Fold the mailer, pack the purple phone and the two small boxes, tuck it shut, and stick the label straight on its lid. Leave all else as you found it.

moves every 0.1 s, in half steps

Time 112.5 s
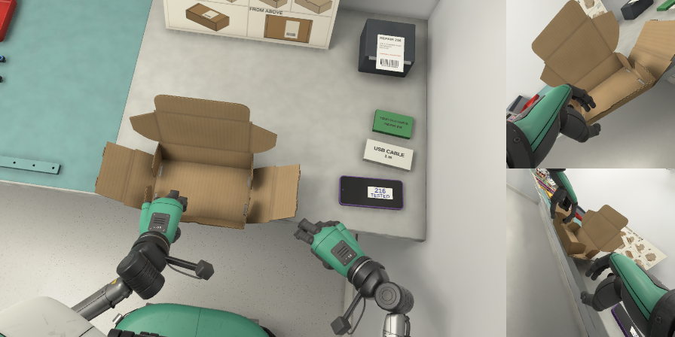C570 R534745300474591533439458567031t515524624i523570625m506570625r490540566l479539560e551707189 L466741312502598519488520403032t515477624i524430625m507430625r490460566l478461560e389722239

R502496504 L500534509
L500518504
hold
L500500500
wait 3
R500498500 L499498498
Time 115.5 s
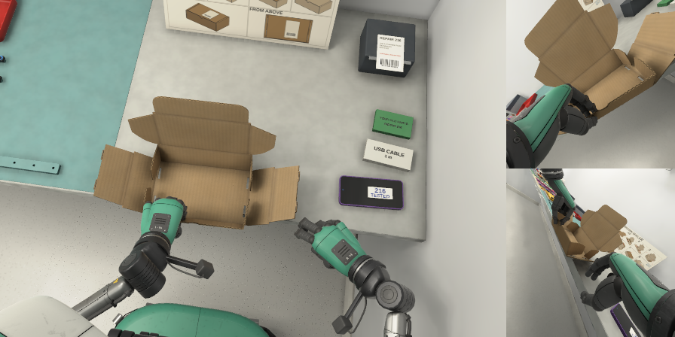C570 R534745301473591533438458566031t515524624i523570625m506570625r490540566l479539560e551707189 L466745313503598519488520403000t515460623i523448625m505448624r490460563l479461557e388722238

Li495518491m500515491r500500497
Lr500500497l500500498
L502500504t504467482r500500497l500500498
L508502523498496501500
L514502544498492501500m498515492r500499497l500499498
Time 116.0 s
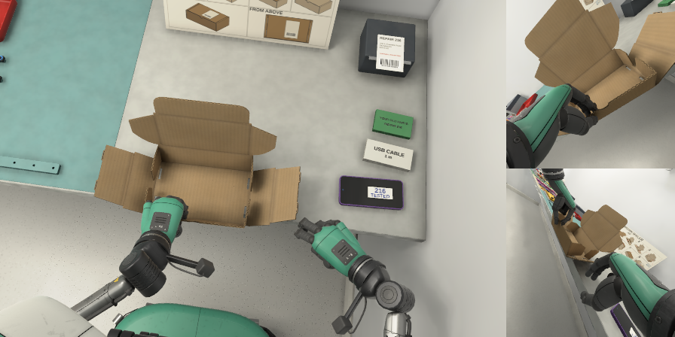C570 R534745300473591533438458566031t515524624i523570625m506570625r490540566l479539560e551707189 L466745314502598519489519402000t516460623i526449625m506448624r491460559l479461554e390722239

L517502559500488500500e541504540
R501500502 L516502557500490500500
L510504535500494500500m497516490r499499499l500499499
hold
L499506503500498500500
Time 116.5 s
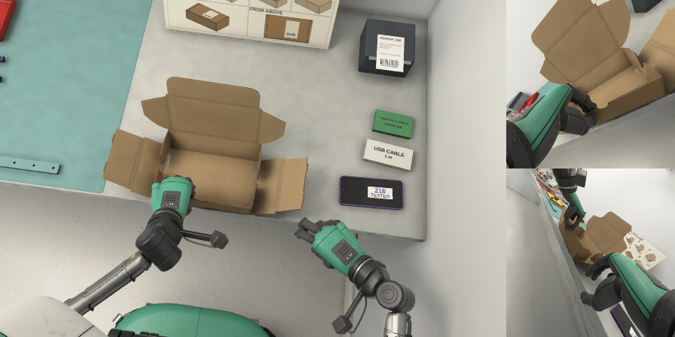C570 R534745301473591533438458566031t515524624i523570625m506570625r490540566l479539560e551707189 L469744324501598519496519402000t515460623i526449625m507447625r490459557l478459552e397723246

Lt505468483m498517490r500498499l500499499
hold
B503501500
B511503500
B523507500
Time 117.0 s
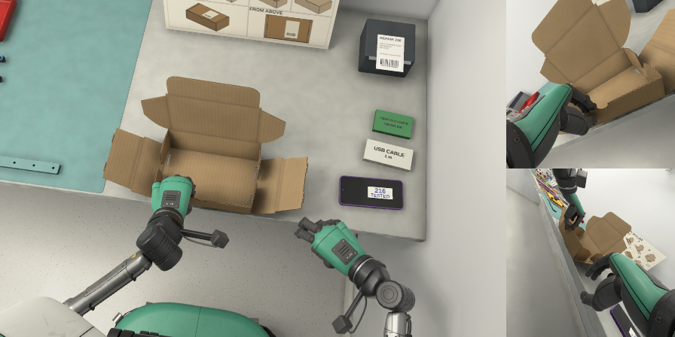C570 R534745301473590533438457566031t515524624i523570625m506570625r490540566l479539560e551707191 L469744324501598519496519402000t515459623i525449625m505447625r490457556l478458551e397723247

B533509501
B539511501
Lt506468483i493517491m499518489 B540512501
B538511500
B531509500
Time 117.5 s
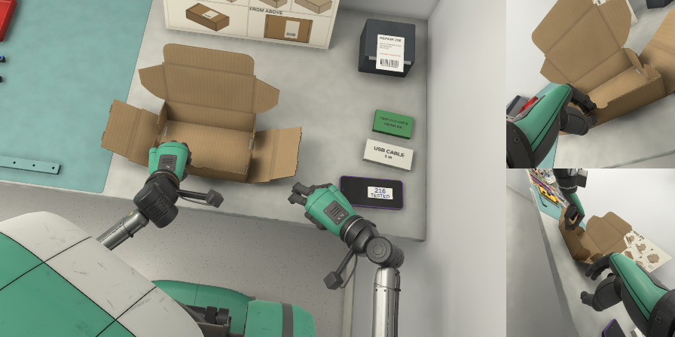C570 R531745319473591533438458566031t515524624i523570625m506570625r490540566l479539560e548707210 L467744343501598519496519402000t515459623i525449625m506447625r490457556l478458551e394723266

B521506500
hold
hold
hold
hold
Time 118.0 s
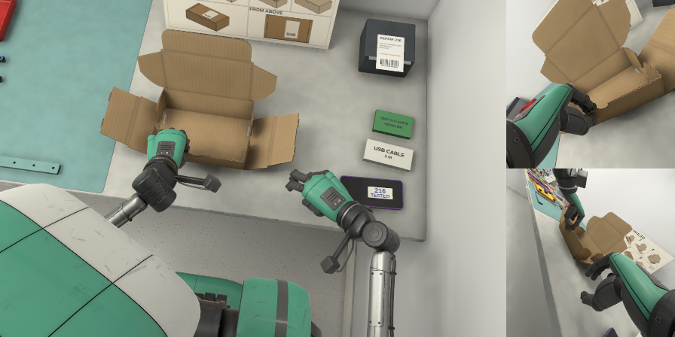C570 R530745326473591533438458566031t515524624i523570625m506570625r490540566l479539560e548707215 L465744349501598519496519402000t515459623i525449625m507447625r490457556l478458551e393723271

hold
hold
hold
Lt507468483i494518491
hold
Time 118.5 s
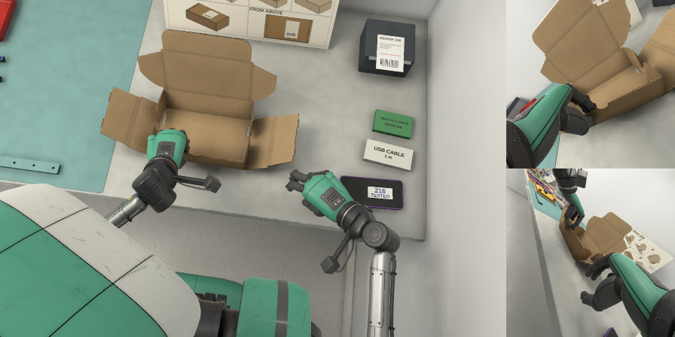C570 R530745326473591533438458566031t515524624i523570625m506570625r490540566l479539560e548707215 L465744350501598519496519402000t515459623i524449625m507447625r490457556l478458551e393723271

hold
hold
R507502510500488500500 L501500502492506502500e492496520
R514502520500474500500 L501500502483512501500
R520504528500466500500 L502502504479516501500
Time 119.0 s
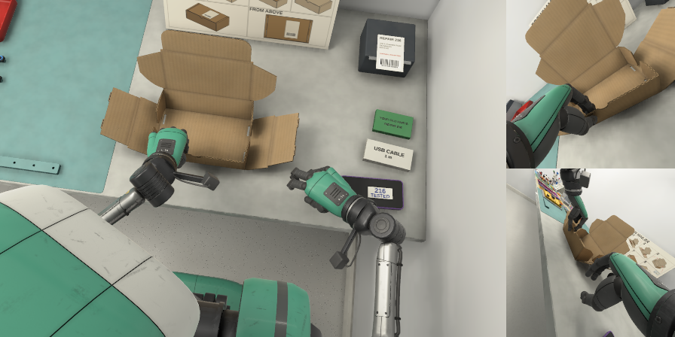C570 R531745328471590531433457561031t515524624i523570625m506570625r490540566l479539560e550707219 L466744349501599514492514401000t515459623i522448625m507447625r490457556l478458551e393722274

R520504528500466500500 L502502504479516501500e494492534
R519504535503472505500 L503504505481512502500
R517504545508476512500 L502504508486504502500
R511506557512486521500 L502504510486500502500e509494524
R508508563515494526500 L502506510487500502500e505492529
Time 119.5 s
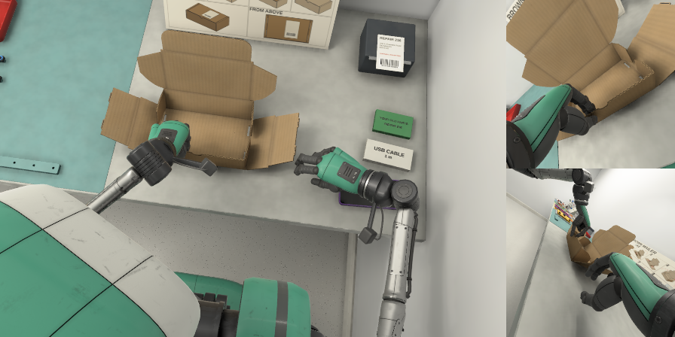C570 R534746339455585528426447541031t515524624i523570625m506570625r490540566l479539560e555709238 L466744351500600499485499401000t515460623i522448625m507448624r490457556l478458551e393721281

R507510565516500528500 L502506508e501494521
R505510562515500526500 L500504504496500500500
R502506541510502517500 L500504500498500501500
hold
hold
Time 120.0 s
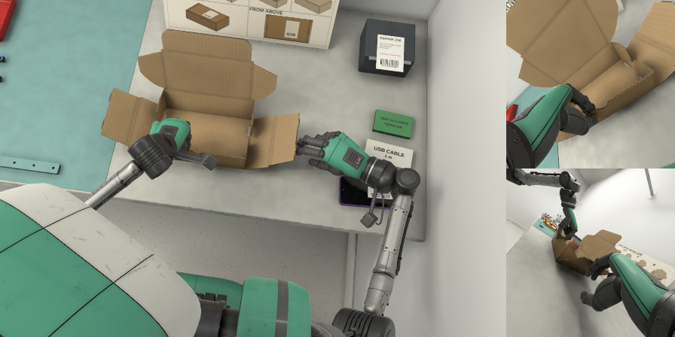C570 R535747350443574535435433536031t515524624i523570625m506570625r490540566l479539560e550712252 L466745351499600496484496401000t515460623i522448625m507448624r490457556l478458551e394720284

hold
R486500504500498500500
R468498511500496500500
R443478516498490501500
R433458516500484500500
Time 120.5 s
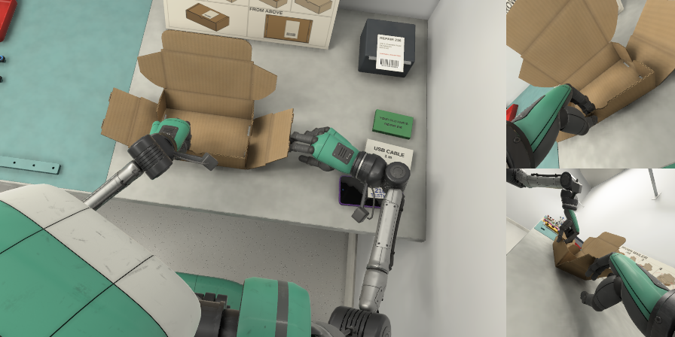C570 R527745352441574532434433533031t515524624i523570625m506570625r490540566l479539560e549713253 L466745351499600496484496401000t515460623i522448625m507448624r490457556l478458551e394720284

R434454516499480498500
R442468512499480498500
R449478513500480500500m501500500
R451486512501480502500
R451490514498478501500 Lt505468483i497518491
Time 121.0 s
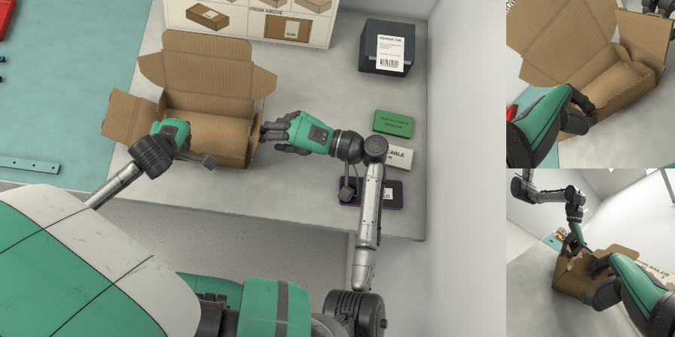C570 R513738355437574522429433521031t515524624i523570625m507570625r490540566l479539560e548713261 L466745351499600496484496401000t515460623i522448625m507448624r490457556l478458551e394720284

R451496514498478501500
R459500513500480500500
R465502510500484500500m500501501
R469508508500490500500
R468514506499496498500i501504500
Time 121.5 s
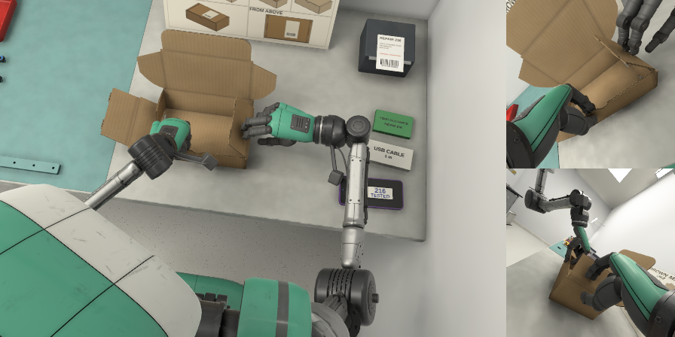C570 R504738357434574512427433511029t515524624i523566624m507569625r490540566l479539560e544711271 L466745351499600496485496401000t515460623i522448625m507448624r490457556l478458551e394720284

R469518504498500487500i501505501
R472518502498500477500i501506501m499502500
R481522502495500471500
R486526502495500471500m500505502
R492524502497502479500i500499500m500506503
